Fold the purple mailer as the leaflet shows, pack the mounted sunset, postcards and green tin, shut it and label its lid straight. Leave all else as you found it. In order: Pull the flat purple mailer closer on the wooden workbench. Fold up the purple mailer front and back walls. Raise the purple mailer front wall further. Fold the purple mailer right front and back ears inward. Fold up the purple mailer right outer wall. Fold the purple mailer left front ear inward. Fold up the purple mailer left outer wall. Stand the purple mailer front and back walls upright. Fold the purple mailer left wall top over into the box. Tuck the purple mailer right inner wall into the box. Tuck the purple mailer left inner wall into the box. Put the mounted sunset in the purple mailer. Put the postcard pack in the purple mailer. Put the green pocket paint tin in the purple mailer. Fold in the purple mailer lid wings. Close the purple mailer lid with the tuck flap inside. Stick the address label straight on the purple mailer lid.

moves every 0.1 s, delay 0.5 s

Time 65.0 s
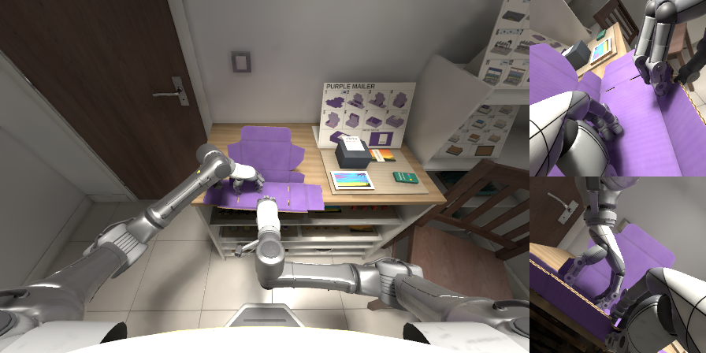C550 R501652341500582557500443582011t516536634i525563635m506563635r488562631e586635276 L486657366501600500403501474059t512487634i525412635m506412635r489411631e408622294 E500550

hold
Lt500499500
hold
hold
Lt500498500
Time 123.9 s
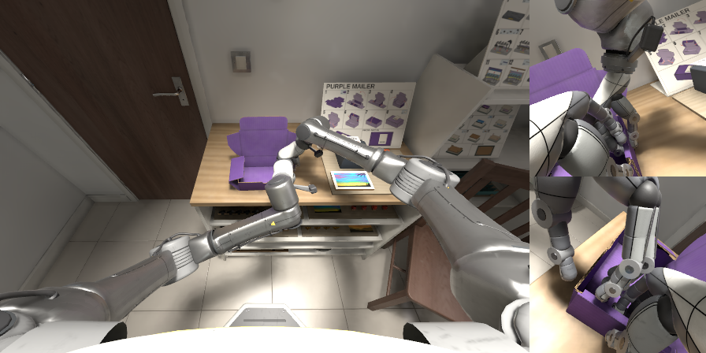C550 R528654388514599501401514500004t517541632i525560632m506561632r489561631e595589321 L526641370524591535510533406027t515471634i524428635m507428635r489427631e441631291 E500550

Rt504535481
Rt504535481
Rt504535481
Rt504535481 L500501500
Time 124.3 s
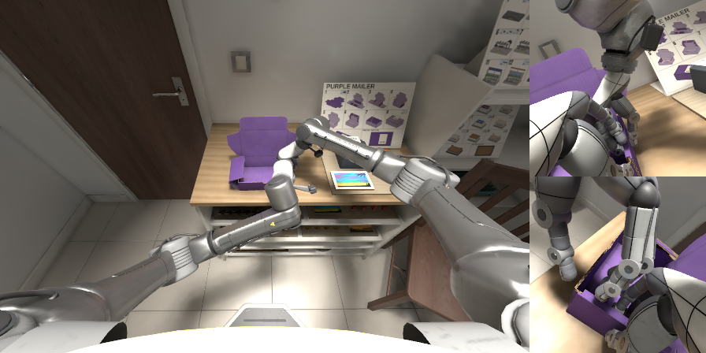C550 R528654388514599501401514500004t517541632i525560632m506561632r489561631e595589321 L526641370524591535510533406027t515471634i524428635m507428635r489427631e441631291 E500550

R502511499t504535481 L500502499502499500500
R501511498499499500500t504535481 L500503498504498500500
R501512497t504535481 L500504497506498500500
R501513496499499500500t504535482 L500504497506497500500
R500513495t504534482i497485494m500496499 L500504496506497500500
R500514494499499500500t504533483i497486494 L500504497506498500500
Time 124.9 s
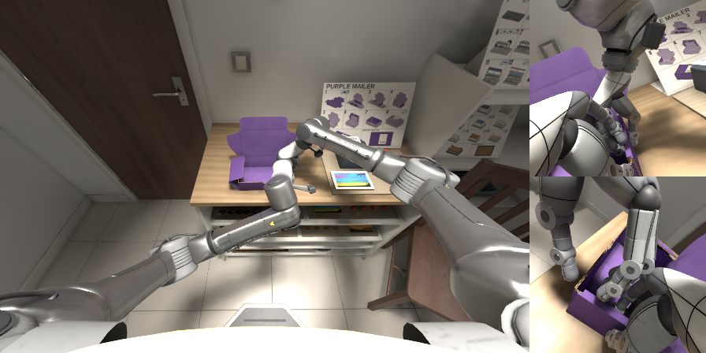C550 R528654388514599501401514500003t517541632i525560632m506561632r489562631e595589321 L526641370524591535510533406027t515471634i524428635m507428635r489427631e441632291 E500550

Rt504532483 L500503501
Rt504532484 L499501505501499500500
Rt504532484 L499500508
Rt504533484 L499500508
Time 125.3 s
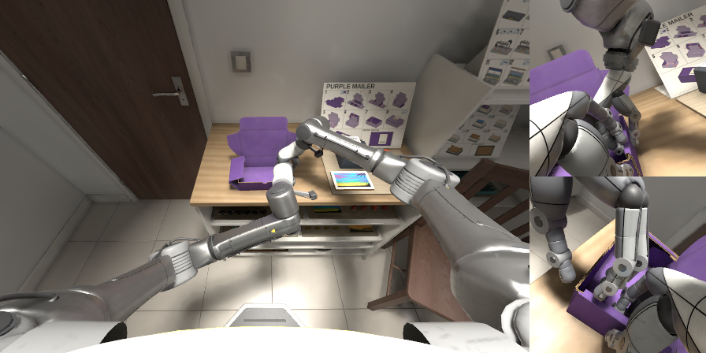C550 R528654387514599501401514498003t517541632i525560632m506561632r489561631e595589320 L526643369523588542513540409027t515471634i524428635m507428635r489427631e441633288 E500550

Rt504533484r500498499 L499502505
Rt504533484 L499505502
Rt504532484 L499507501
Rt504532484i498487495m500497499r500497499 L499508501t501497500e497499502
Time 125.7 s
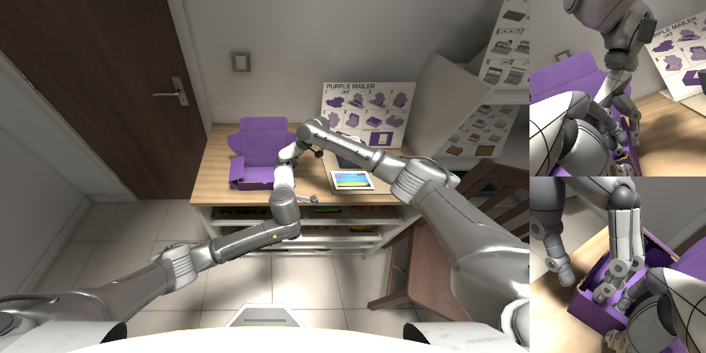C550 R528654387513599501401513498004t517541632i524560632m506561632r489561631e596589320 L526644369521585548515545412027t515471634i524428635m507428635r489427631e442634286 E500550

Rt504532484 L499510501
Rt504533483 L499511502t501497500
Rt504533483i498486495 L499513502i500502501
Rt504533483 L499514502
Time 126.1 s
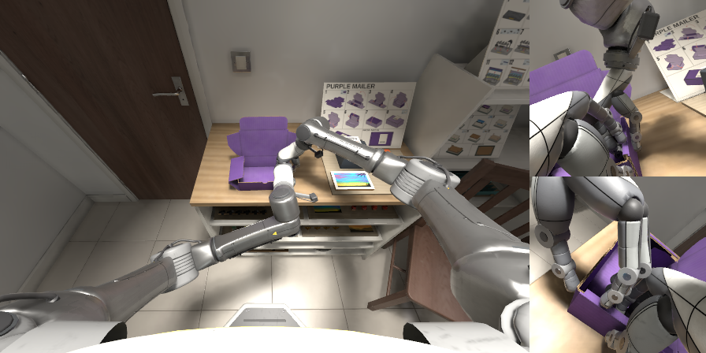C550 R528654387513599501401514498004t517540632i524559632m506561632r489561630e595589320 L526644372522585548515545412029t515473634i524428635m507428635r489427631e442634287 E500550

Rt504533483 L499514503i500504501
Rt504532484 Li500504500
Rt503531485i497487495r500498499 Li500505500
Rt503530486m500497499 Li499506499
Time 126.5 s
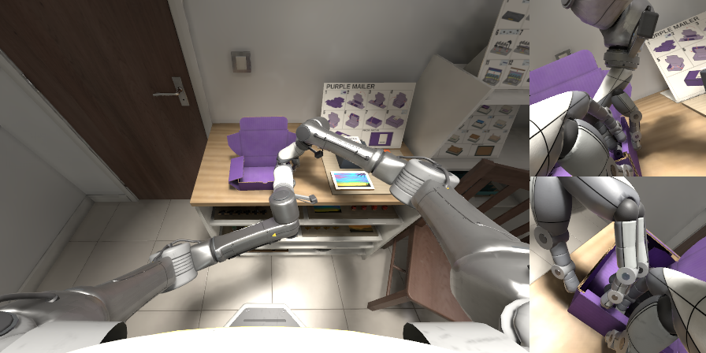C549 R528654387514599501401514498004t517540632i524560632m506561632r489561630e595590321 L526645372522584549515547413029t515472634i525426635m507428635r489427631e441634288 E500550

Rt503529486i498488495 L500510502
Rt503529486r500497499 L498496498493501503500i499507499
R500510496t503529486 L495479493490503506500t500501500i499506499m500499500r500499500
Rt503531485i499487495 L492473493488504508500t500502500i499504499e501489517
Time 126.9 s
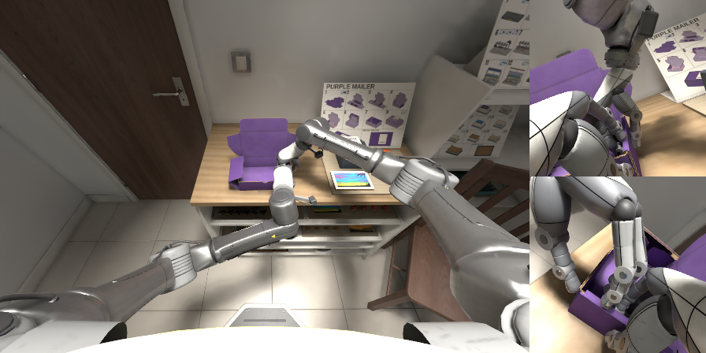C549 R528654388514599501401514498004t517540632i525560633m506561632r489561630e595590321 L526646372522584550515548414028t515470634i526425636m507428635r489427631e441634288 E500550

Rt504532484i498486494 L489478495485505510500i500498500e501485523
R501509496t504532484m500496499 L488484497484505511500t500502500i500495500m500499500r500499500e497479530
Rt504532484 L488487498484505511500t500501500i500496500e495476533
Rt504532484 L487488499484506511500t500502500i500496500m500498500r500498500e496476530
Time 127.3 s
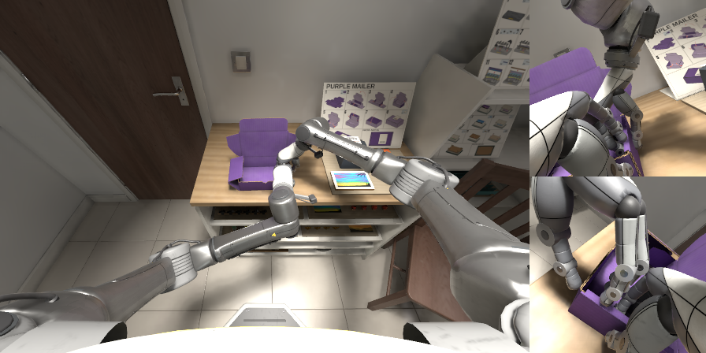C550 R527654387514599501401514498004t517540632i524560633m506561632r489561630e595590320 L525644370520587546513544411025t515470634i525429635m507428635r489427631e441634287 E500550

Rt504532484 L486488500484506510500i500498500m500499500r500499500e493473531
Rt504532484 L485488500485507510500t500502500i500498500m500498500r500498500e493474528
R501508497t504532484 L484489500485508509500e496479521
Rt504532484 L483491501485509506500t500502500i500498500m500498500r500498500e495484515
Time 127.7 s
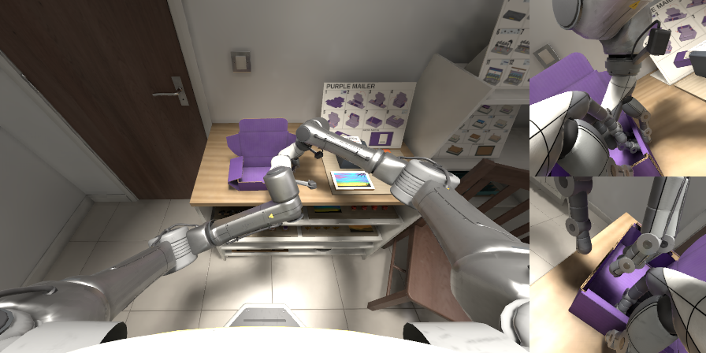C550 R527655386513599501401514498004t517541632i523560633m506561632r489561630e596590320 L520636367510596525501525403029t515472634i525427635m507426635r489426631e440628296 E500550

Rt504532484 L481493501485510503500
Rt504532484 L479494501485511501500t500503500i500498500m500498500r500498500
Rt504532484 L477495502486512499500t500501500r500499500
Rt504532484 L477496503487513496500t500503500i500498500m500497500r500498500
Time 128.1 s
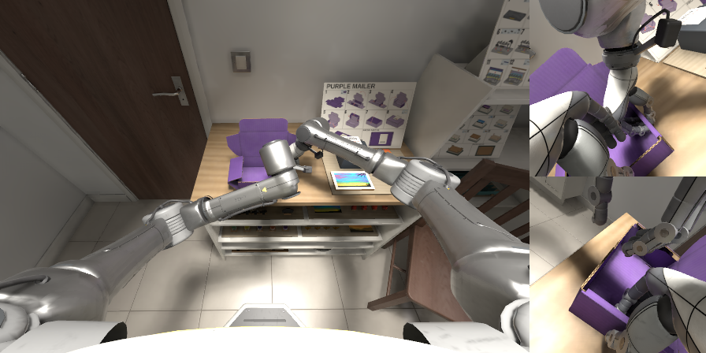C550 R527655386513599501401513497004t517541632i522560633m507561632r489561630e596590319 L514631366496600503489502401033t515474634i525424635m507425635r489424631e438617308 E500550

Rt504532484 L477497504488513494500t500501500m500499500
R501507497t503531484 L477498503488513493500t500503500i500498500m500498500r500497500
Rt503531484 L476499503489513493500t500501500r500499500e477489503
Rt503531484 L476499503490513492500t500503500i500497500m500497500r500497500e476488503
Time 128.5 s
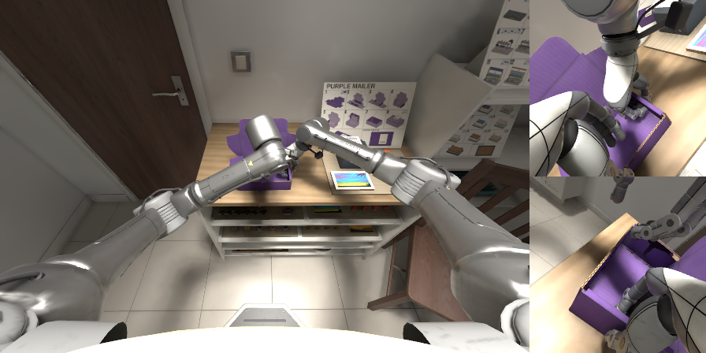C550 R527654386513599501401513497004t517541632i522560633m507561632r489561630e596590319 L505628366490598481473479406038t514476634i525422635m507422635r489422631e433612313 E500550

Rt504532484 L476499504491513491500t500501500i500499500m500499500r500499500
Rt504532484 L476499504493513490500t500503500i500497500m500497500r500497500
R502506498t504532484 L477500504495513488500t500501500i500499500m500499500r500499500
Rt503532484 L478502505498511486500t500503500i500497500m500497500r500497500
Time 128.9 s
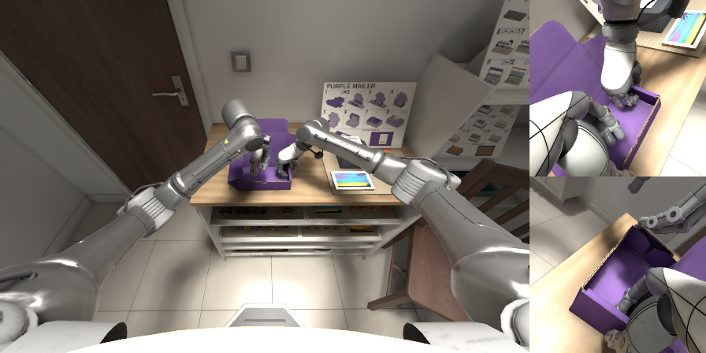C550 R527654386513599501401513497004t517541632i522561633m507561632r489561630e596590319 L495627366493593465453466419042t514478634i525420635m507420635r488419632e425609314 E500550

Rt503531484 L479503505501510485500t500501500i500499500m500499500r500499500
Rt503531485 L481502505502510485500t500503500i500498500m500498500r500497500
Rt503531485 L482503505503509484500t500501500r500499500
Rt503531485 L482504505504508484500t500503500i500498500m500498500r500498500
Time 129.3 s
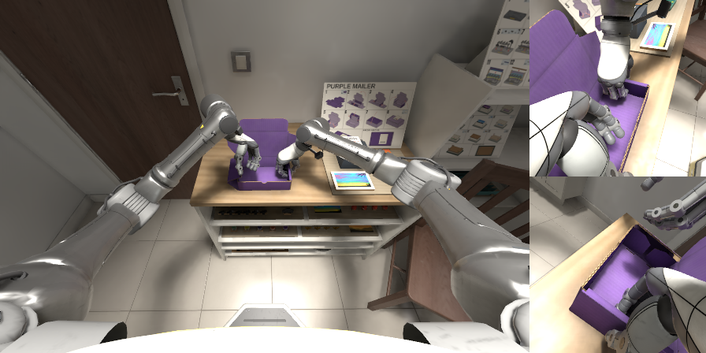C550 R527655386513599501401513497004t517541632i522561633m507561632r489561630e596590319 L485627368497589455432465435047t513480634i525418635m507418635r488417632e416606314 E500550

Rt503530485 L483504504505507484500t500501500i500499500m500499500
R501505498t503530485 L484504505506507484500t500503500i500498500m500498500r500498500
Rt503530485 L485505505506507484500t500501500m500499500r500499500
Rt503530485i500486494 L486505505506507484500t500502500i500497500m500498500r500498500
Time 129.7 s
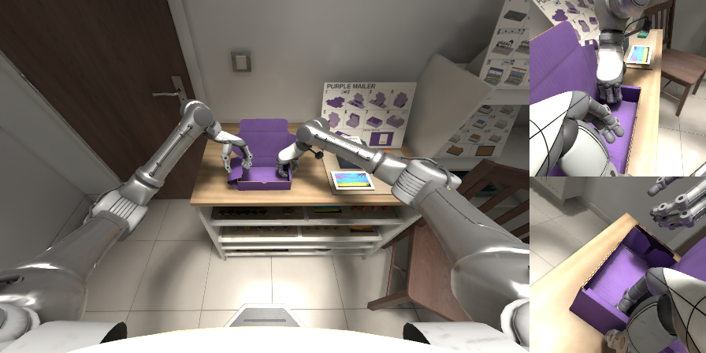C550 R528654386514599501401514497004t517541632i522561633m507561633r489561630e597590319 L477628370510589456416483448051t513483634i525416635m507416635r488415632e409607310 E500550

Rt503529485m499496498 L487505505507506484500i500499500m500499500r500499500
R502505498t503529485 L489506505508505484500t500503500i500498500m500498500r500498500
Rt503529486 L490506505509504484500t500501500i500499500m500499500
Rt503529486 L492507505510503485500t500502500i500498500m500497500r500498500
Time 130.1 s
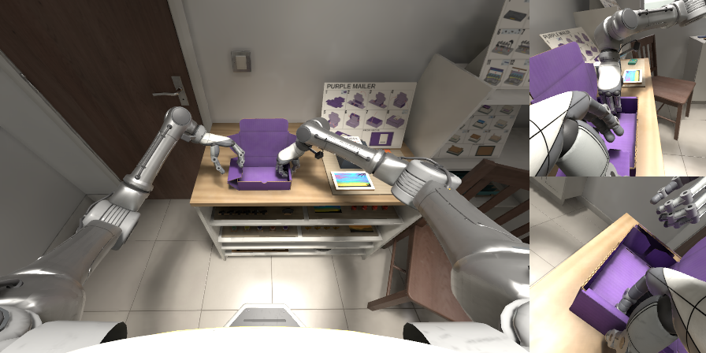C550 R528654385514599501401514497004t517541632i522561633m507561633r489561630e596590319 L470629373528588461410509457055t513485634i525414635m507414635r488413631e405610305 E500550

R502504498t503530485i498485494 L494508504511501486500m500499500
Rt503530485 L496508504511500486500t500502500i500498500m500498500r500498500
Rt503529485 L497508505512500486500i500499500
Rt503529485 L498508505512500486500t500502500i500498500m500498500r500498500
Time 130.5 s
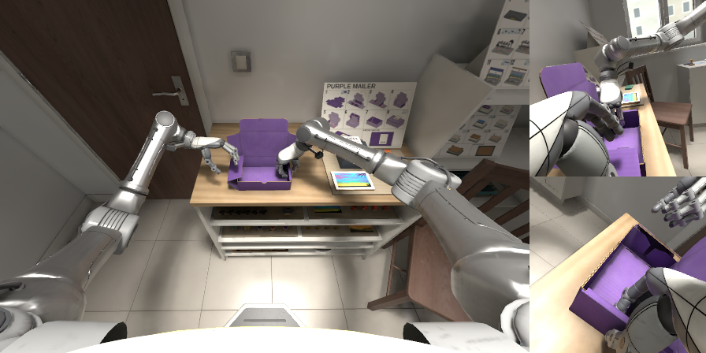C550 R528654385514599501401514498004t517541632i524561633m506562632r489561630e597590319 L465632376546583468412536468059t512487634i525412635m507412635r488411631e405612302 E500550

Rt503529486 L499509504512499486500t500501500i500499500m500499500
R501503498t503529486 L500509504513498486500t500502500i500498500m500498500r500498500
Rt503529486 L501510505513498487500
Rt503529486 L505515505511498488500t500502500i500498500m500498500r500498500
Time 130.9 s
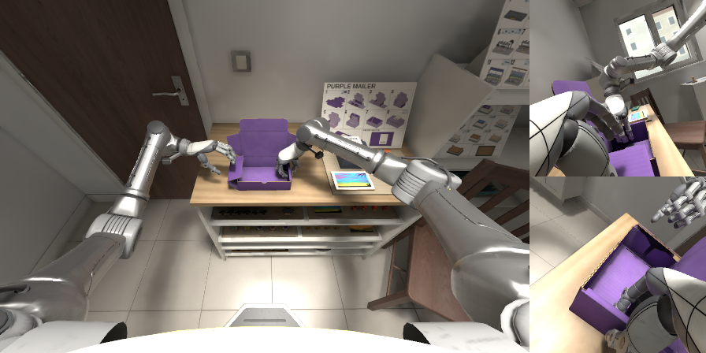C550 R528654385514599501401514498004t517541632i525561633m506562632r489561630e597590319 L463635378564575480423560478062t512488634i525410635m507410635r488409631e407616300 E500550

Rt503528486 L511518504509499490500
R502503498t503528486 L510512501506500494500
Rt503528486 L504503500
Rt503528486
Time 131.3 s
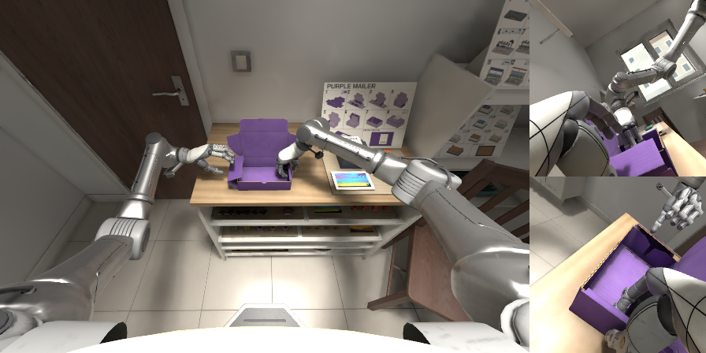C550 R528654385514599501401514498004t517541632i525561633m506562632r489561630e597590319 L463639381579561495439578490065t512490634i525408635m507408635r488407631e412619299 E500550

Rt503529486
Rt503529486
Rt503529486
Rt503528486 L502499498
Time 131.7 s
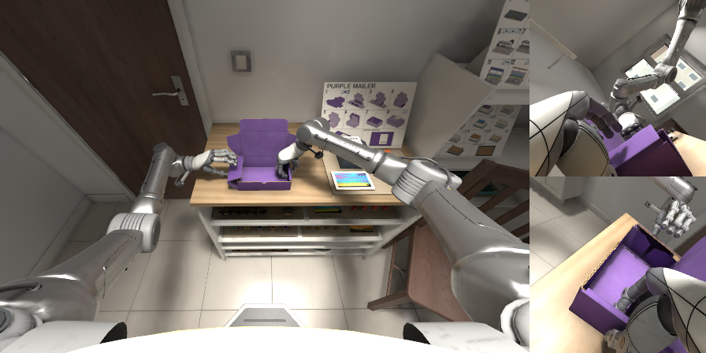C550 R528654385514599501401514498004t517541632i525561633m506562632r489561630e597589318 L467644383586550502450586499068t512491634i525407635m507407635r488406631e417618303 E500550

Rt503528486 L502498497
Rt504528486
Rt504528486i497484493 L501498499
Rt504528486
Rt504528486
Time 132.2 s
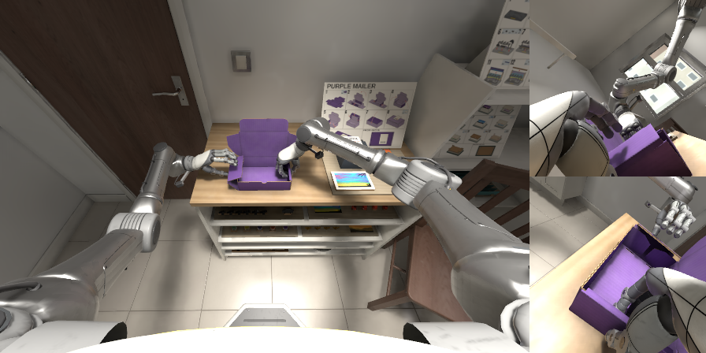C550 R528654385514599501401514498004t517541632i525561633m506562632r489561630e597590319 L466644383586551502449586499068t512491634i525407635m507407635r488406631e418618303 E500550

Rt504532484i499481492m500493498r500496499 Lt500499500i500502500m500502500r500502500
Rt505533484 L502499499500500503500t500496500i500503500m500501500
Rt505533484i497480492 L504499500500500506500t501486499i499508500m500504500r500505500
Rt504532485m500494498 L504499500500500507500t500498500i500503500m500502500r500502500
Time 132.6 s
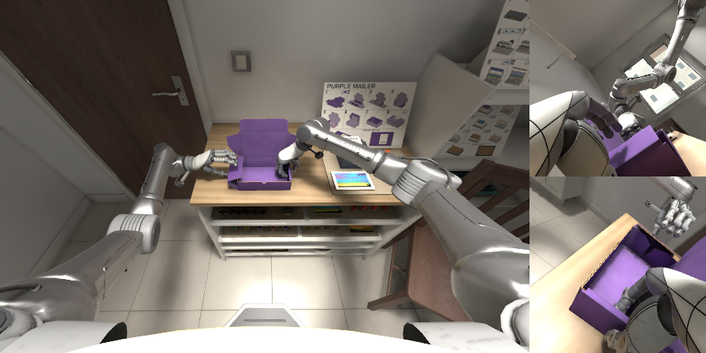C550 R528654385514599501401514498004t517541632i523561633m506562632r489561630e597590319 L467644383586551502449586499068t512491634i525407635m507407635r488406631e418618302 E500550

Rt504528487i497483493m500495498 L504499500500501507500t500496500i500504500m500503500r500504500
Rt503525489i504488495m501496498 L505499501500501508500t501484498i500511499m500507499r500504500
Rt503523490i504489496m501497499r500497499 L506499501500500510500t502474495i499516498m500510499r500505500
Rt502520492r500498499 L507498500500500512500t503465490i499520496m499512498r500506500
Rt502519493m500498500 L509497499500500514500t498513502i501494501m500500501r500502500
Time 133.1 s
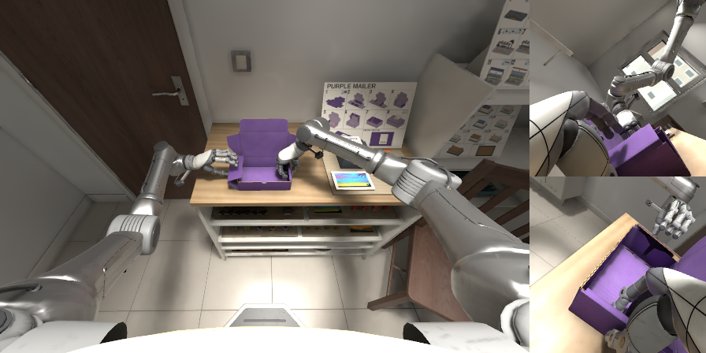C550 R528654385514599501401514498004t517541632i525561633m506561633r489561631e597590319 L467644383584555502445584499061t513486634i525410635m507408635r488408631e417619302 E500550

Rt502518493 L511497499500501516500t495526504
Rt502518493 L511497499500500517500t494534505
Rt502517493r500498500 L511496500500500517500t498510500
Rt502518493 L512497499500500517500t500498500
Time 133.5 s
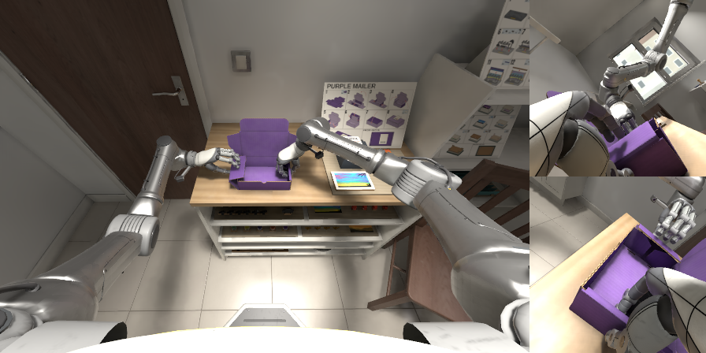C550 R528654385514599501401514497004t517541632i523562634m507562633r489561631e597589319 L469645384576565501435576499036t515471633i524423634m507416635r488413631e417619301 E500550

Rt503519493i498487495r500498499 L514499499500500518500i500499500m500499500
Rt503520493m499497499r500497499 L515500499500500518500
Rt503520492 L515501499500500518500
L513503499500500519500r500501500
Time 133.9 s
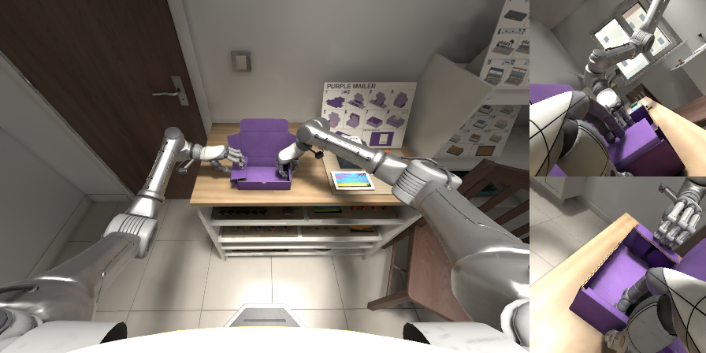C550 R528654385514599501401514498005t517541633i524562634m507562634r489561631e597590319 L473644384556583500417556499055t512488634i525417635m507416635r488416631e415618301 E500550

Rt503518492i500488495 L509504500500500519500t501489498i499506499m500504499r500505500
L505506500500500518500t502477496i499512499m500507499r500506500
L502506499500500516500t503464490i498519496m500511497
Rt503520492i499487495m500497498 L501506499500500513500t504460485i498521494m499511497
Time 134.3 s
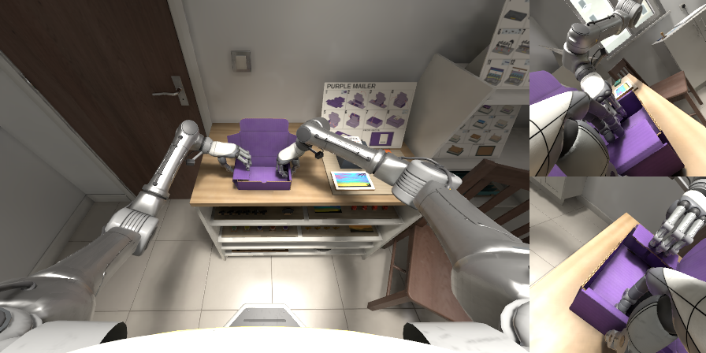C550 R528654385514599501401514498005t517541633i523562634m507562634r489561631e597590319 L477645384535594500406535499052t513484634i525416635m507415635r488415631e416616304 E500550

Rt503524490i499486494m500497498 L502506499500500510500t502466487i499515496
Rt504526489 L503505498500501507500t502469488i499513497m500509499r500503500
Rt504527489i498488495m500498500 L503504498500501505500t500476492i500507499m500506500r500507500
Rt504526490m500499500 L503505498500500505500t500475490i500508497m500506499r500508500
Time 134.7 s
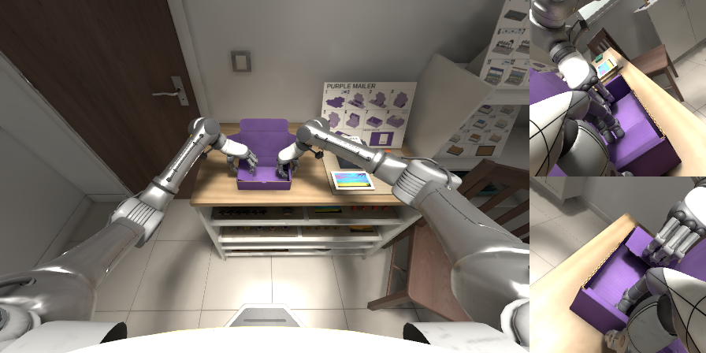C550 R528654385514599501401514498005t517541633i523561634m506562634r489561631e597589319 L479648384504600500400504499037t514475633i524424635m507420635r488420632e419612309 E500550

Rt504525490 L503505498500500504500t501481492i500505498m500502500
Rt504524491i499490496r500499500 L503504498500501503500t500486495i500502500m500499501r500503500
Rt504522491i500491496 L502504498499501502500t500486495
Rt504520492m501500500 L501504498499500502500t501481492i499505498m500500501
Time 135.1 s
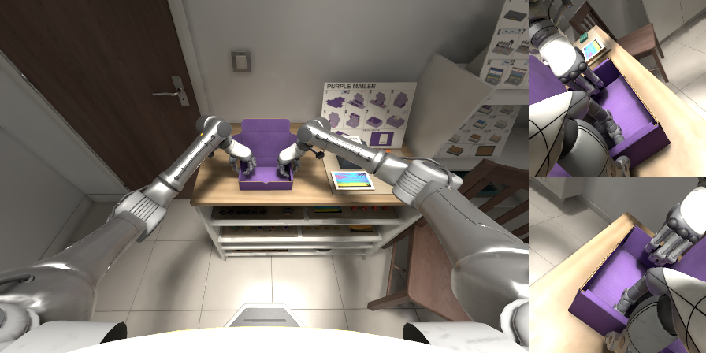C550 R529655386514599501401514498005t517539633i524559633m506560632r489560631e597590319 L478649385490599500401490499012t517462630i523438632m506430632r488422632e420610311 E500550

Rt503519493i500492497 L500503498500500502500t502473487i499511495m500504498
Ri499491497 L499502498500501502500t502472486i499512495
Rt504520492i499491496 L498502498500501502500t503469485i498518494m500508498r500503500
L498502498500500502500t503470485i497519493r500506500
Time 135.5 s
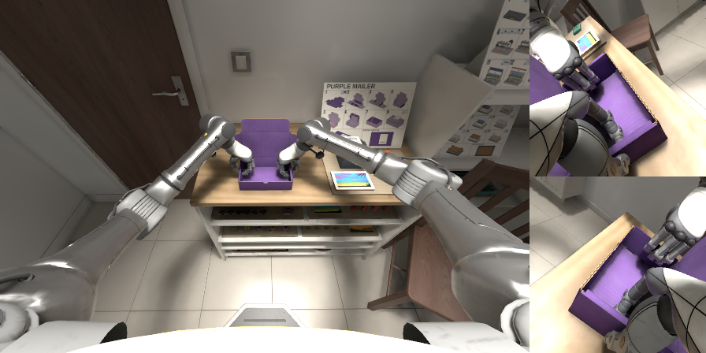C550 R529654386514599501401514498005t517539633i523560634m506561633r489560631e597590319 L477650385483598501402483499006t517459630i524439632m506435632r488430632e420609312 E500550

L498501498499500502500t503469485i497521492m500509498r500506500
Rt504521492i498490496m499499500 Lt504468483i498522490m500510496r500505500
Rt504523490i498488495m499498499r500498499 L498501499t504467482i499523490m499510496r500504500
Rt505525490i498487495r500497499 L498500499t504467482r500507497
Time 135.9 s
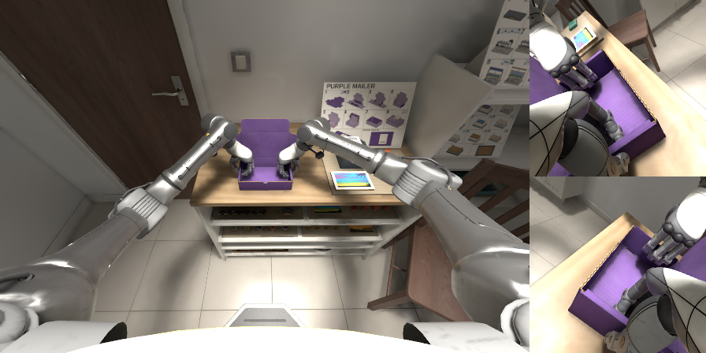C550 R528654385514599501401514498005t517539633i524560634m507561633r489560631e597589319 L476650385479598500402479499005t518458630i524437632m506436632r488430632e420609313 E500550

Ri499487495m500497499 Lt503468484i499521491m499509497r500507497
Rt505526489m500497499 Lt503470485i499520491m500508497
Rt505525489 Lt503472486i501518492m500507497r501504499
Rt505523490 Lt502473487i503517493m501506497
